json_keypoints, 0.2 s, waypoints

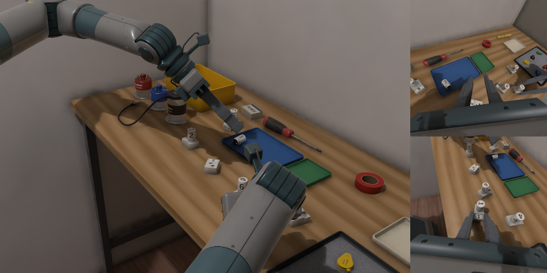R 615 283 819, -12 64 -76, 98 19 0, 29. L 584 502 922, 70 -7 -71, 18 -95 26, 33. Camera 584 -402 1392, -7 87 -49, 100 8 1
{"right": {"points": [630.2, 206.2, 910.4, 591.1, 278.3, 819.3, 639.7, 287.7, 819.4]}, "left": {"points": [499.2, 510.3, 1006.8, 588.1, 477.4, 928.8, 578.9, 527.3, 914.9]}}

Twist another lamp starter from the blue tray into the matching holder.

{"right": {"points": [630.0, 206.2, 910.4, 596.0, 279.3, 819.3, 634.4, 286.7, 819.3]}, "left": {"points": [505.3, 529.6, 996.4, 591.1, 516.5, 909.5, 571.3, 564.0, 898.7]}}
